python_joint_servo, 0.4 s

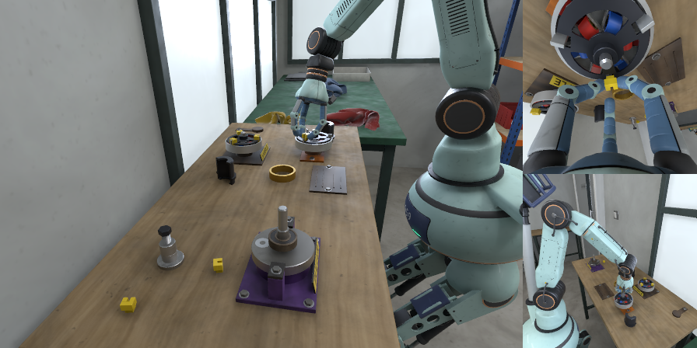R joints 36 2 125 39 50 -162, 334 -131 81, 23 30 -92, -19 95 26, 25, tips 0 -15 147, 18 9 148, -23 13 147. Torso joints 181. Base. Camera 432 759 388, 3 -90 -44, -100 -2 -3
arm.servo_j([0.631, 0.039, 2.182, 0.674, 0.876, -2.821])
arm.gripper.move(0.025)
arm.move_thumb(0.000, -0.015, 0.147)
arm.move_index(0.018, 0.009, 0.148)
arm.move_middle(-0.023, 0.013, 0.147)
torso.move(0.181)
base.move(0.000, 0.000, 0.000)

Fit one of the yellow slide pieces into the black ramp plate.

arm.servo_j([0.631, 0.054, 2.183, 0.681, 0.871, -2.830])
arm.gripper.move(0.010)
arm.move_thumb(0.000, -0.011, 0.145)
arm.move_index(0.015, 0.003, 0.146)
base.move(0.000, 0.000, 0.001)
